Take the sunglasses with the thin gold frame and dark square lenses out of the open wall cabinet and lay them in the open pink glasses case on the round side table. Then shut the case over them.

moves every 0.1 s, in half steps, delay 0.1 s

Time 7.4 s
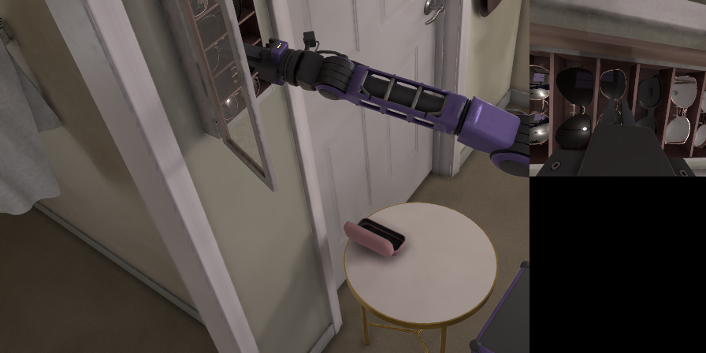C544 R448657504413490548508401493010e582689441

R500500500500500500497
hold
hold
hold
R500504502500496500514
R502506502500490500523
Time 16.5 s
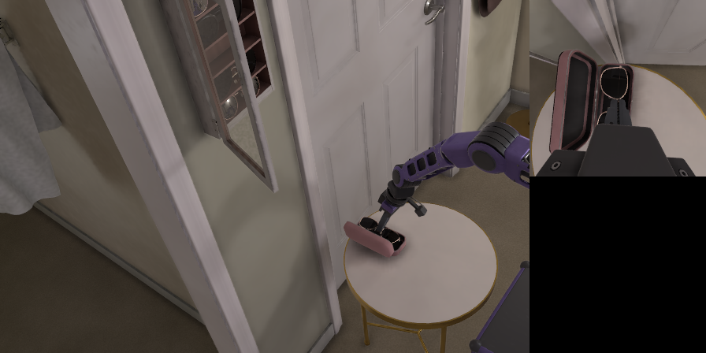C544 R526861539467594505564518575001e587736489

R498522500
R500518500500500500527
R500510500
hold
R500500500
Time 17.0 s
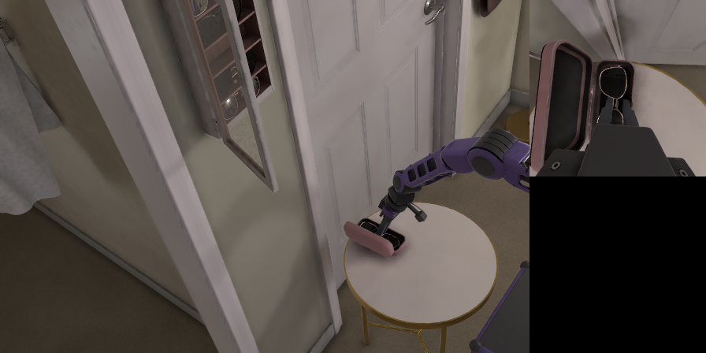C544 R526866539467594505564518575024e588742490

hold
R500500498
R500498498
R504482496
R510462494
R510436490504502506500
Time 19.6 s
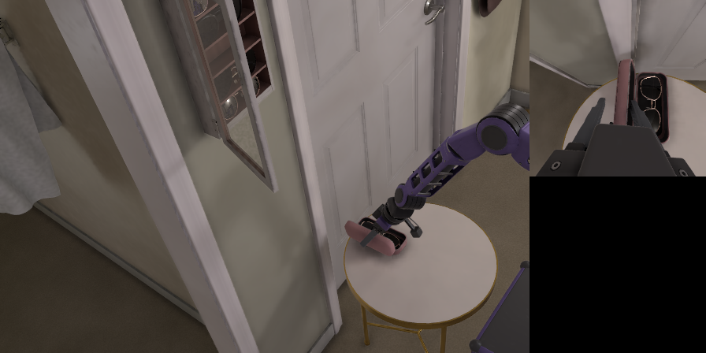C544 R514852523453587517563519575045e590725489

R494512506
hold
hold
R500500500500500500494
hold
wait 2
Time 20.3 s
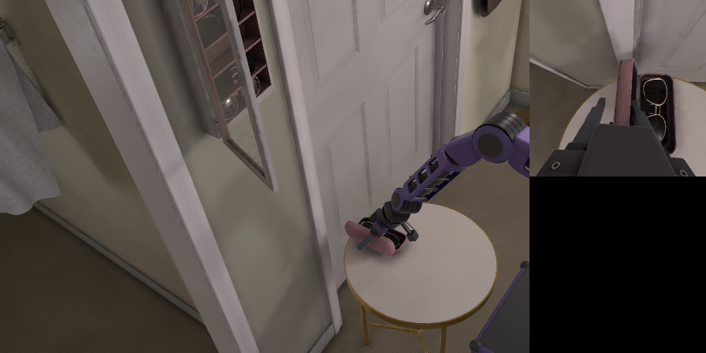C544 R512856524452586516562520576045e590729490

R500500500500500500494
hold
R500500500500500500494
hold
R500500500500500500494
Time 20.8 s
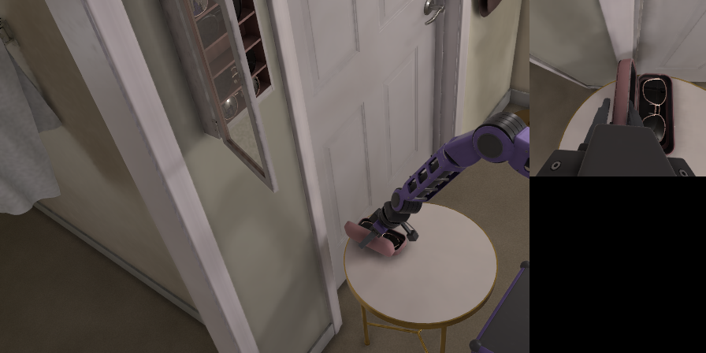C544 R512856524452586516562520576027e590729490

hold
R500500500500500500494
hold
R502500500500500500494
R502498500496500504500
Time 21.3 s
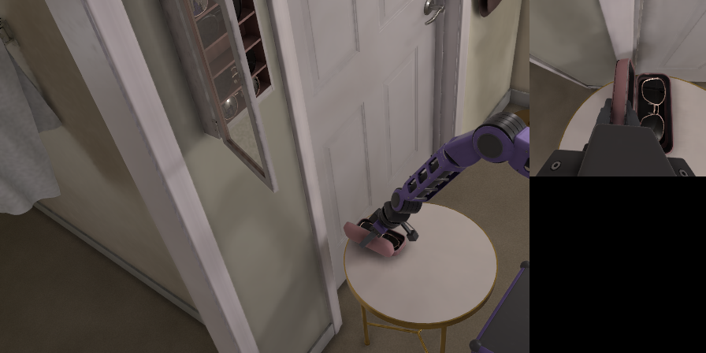C544 R512856524452586516562520576020e590729490

R502498502490500508500
R504496504484500513500
R506496504479500517500
R508496506473498521500
R508496508471498523500e572546550
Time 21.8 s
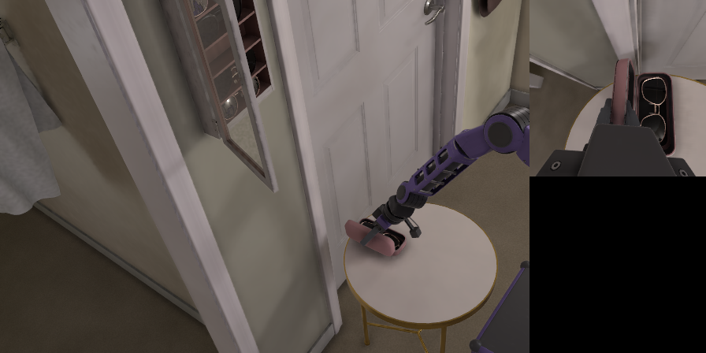C544 R513854525445583508560533573020e600732499

R510496508471500523500e565548540
R506496506471500523500e559552532
R508498508471500523500
R508500508471500521500
R508500508473500521500
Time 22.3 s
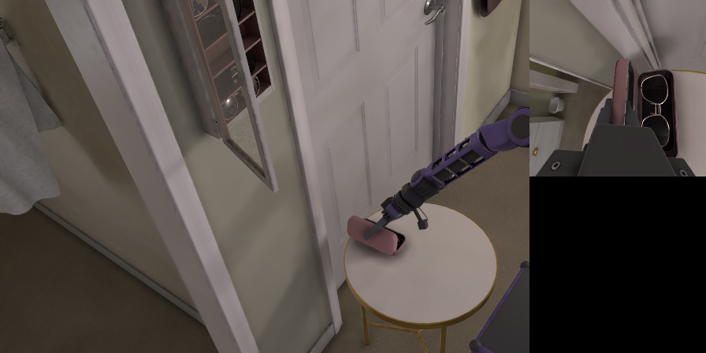C544 R515852527429569488550562561020e617745509

R508500508473500521500
R508502510475500519500
R508502508477500517500
R506504506484500513500
R504504504490500508518
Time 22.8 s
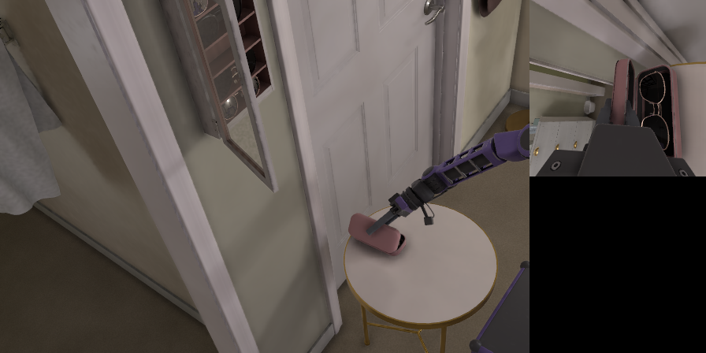C544 R517852530417550473535583544020e624760510

R502504502496500504500
R500502500
hold
R502498500
R518490507
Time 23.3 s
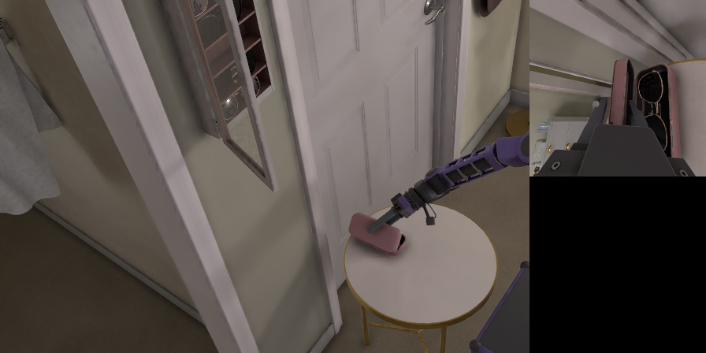C544 R518852531415545471532586540038e624764510

R538480513
R555472518
R565468520
R559468518
R546468513500500498500
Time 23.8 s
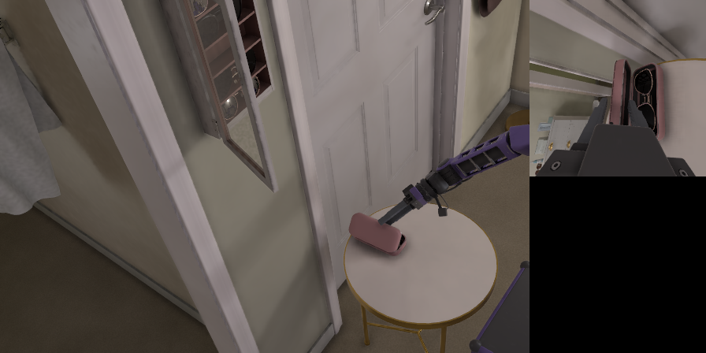C544 R529846534415545471532586540038e634757513

R522462509504500496500
R498454502508500492500
R474460487510500490500
R459470473512500490500
R449490466512500490500
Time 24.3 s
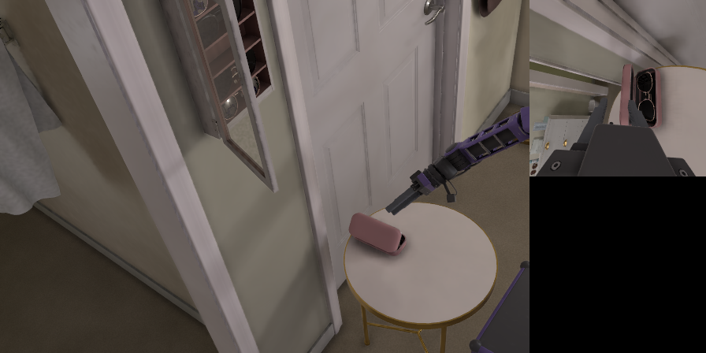C544 R532836535418550474536582544038e638743515

R447506464512500490500
R457526471510500490500
R473534483508500494500
R494536502504500496500
R511530516
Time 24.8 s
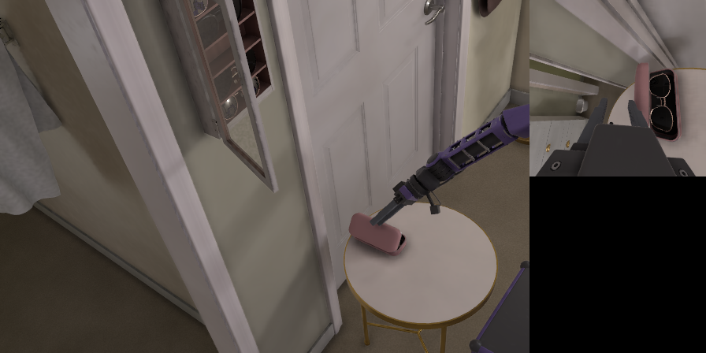C544 R520839527422559480543574552038e629740513

R521524525
R523522527
R521524525
R517522521500500500540
R516500515500500500540
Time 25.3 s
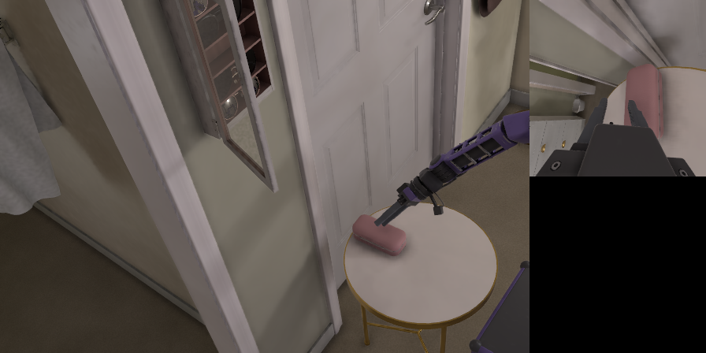C544 R525846533422560480543573553038e629746513

R516472507500500500538
R522442507
R526426507
R528420505
R526426505
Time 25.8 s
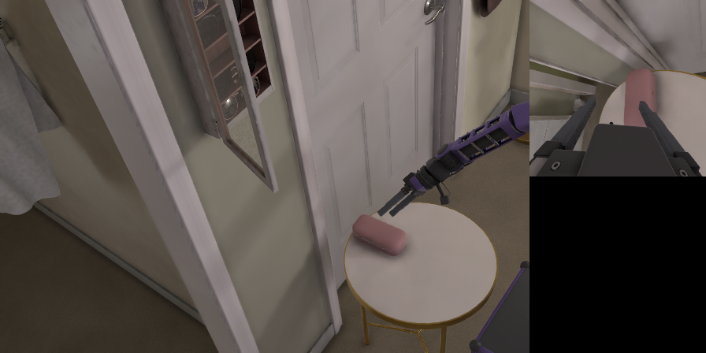C544 R530836536422560480543573553080e634737514

R520442505
R512462502
R506482500
R502494500
hold
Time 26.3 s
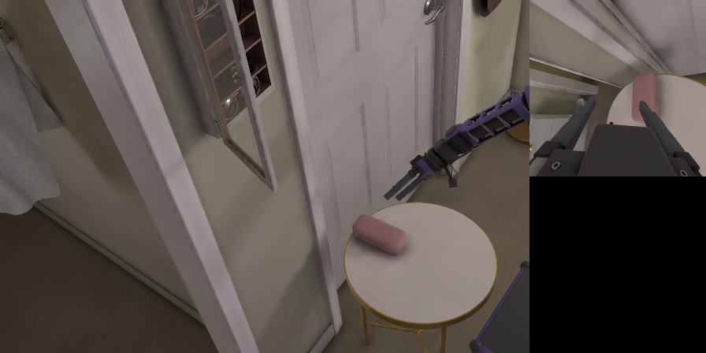C544 R535823537422560480543573553080e639725512

hold
hold
hold
hold
hold
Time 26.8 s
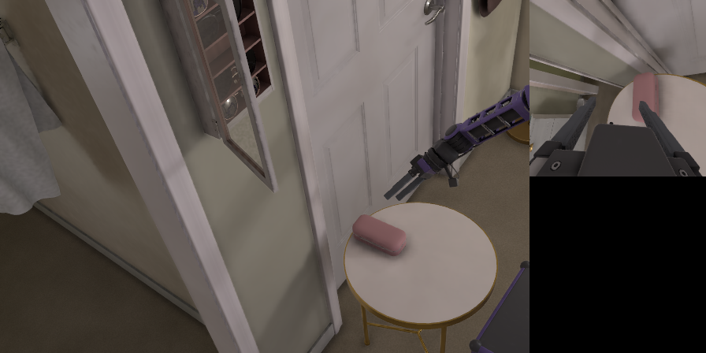C544 R535822537422560480543573553080e639725512

hold
hold
hold
hold
hold
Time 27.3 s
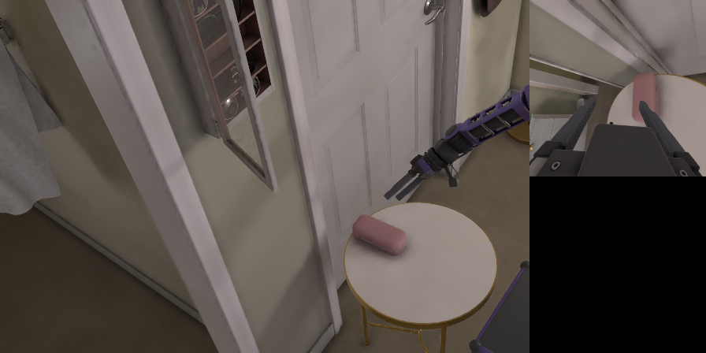C544 R535822537422560480543573553080e639725512

done
